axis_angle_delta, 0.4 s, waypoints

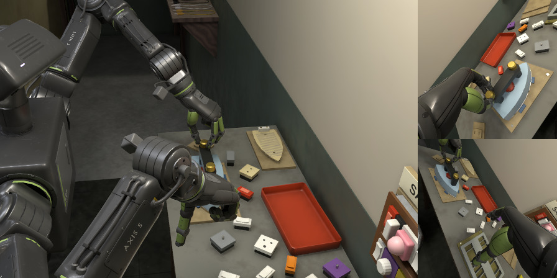R 376 -274 213, 0 0 -100, 82 57 0, 96, tips 15 -12 123, 23 106 124, 6 106 125, -10 40 66, -21 39 60. L 436 115 129, 0 -1 -100, -92 40 0, 15, tips 14 -32 124, 24 -61 126, 6 -62 125, -10 -42 56, -22 -42 51. Base. Camera 271 -856 782, 15 82 -55, 99 -16 3

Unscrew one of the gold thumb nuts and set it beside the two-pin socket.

right position: 0.0 0.0 0.0; thumb: 0.0 0.0 0.0; index: 0.0 0.0 0.0; middle: 0.0 0.0 0.0; ring: 0.0 0.0 0.0; little: 0.0 0.0 0.0
left position: 0.1 0.0 0.0; rotation: 0.00 0.00 1.00 43.7; gripper: 0.0; thumb: 0.4 -1.6 -0.5; index: -0.2 1.1 -0.4; middle: 0.0 0.7 -0.3; ring: 0.0 0.0 0.0; little: 0.0 0.1 0.1
base: 0.0 0.0 0.0
